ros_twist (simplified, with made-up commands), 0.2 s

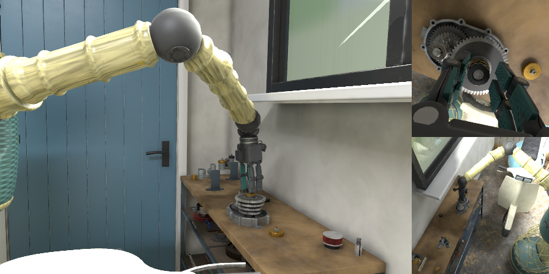R 837 -445 128, 9 -3 -100, -27 -96 0, 40. Base. Camera -21 -1199 401, 65 76 -9, 76 -65 2

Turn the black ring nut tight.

twist: {linear: {x: -0.004, y: 0.004, z: -0.011}, angular: {x: 0.11, y: 0.35, z: -0.01}}
gripper: {position: 0.040}
cmd_vel: {linear: {x: 0.000, y: 0.000}, angular: {z: 0.00}}
